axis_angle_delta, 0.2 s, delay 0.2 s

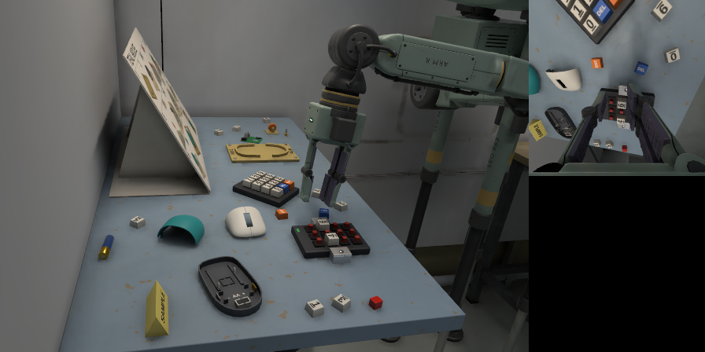R 638 399 69, 15 15 -98, -98 -10 -17, 30. Base. Camera 843 1054 396, -15 -90 -41, -99 13 7

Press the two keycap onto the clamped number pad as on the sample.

position: 3.4 -11.9 0.2; rotation: 0.05 -0.81 0.59 12.3
base: 0.0 0.0 0.0
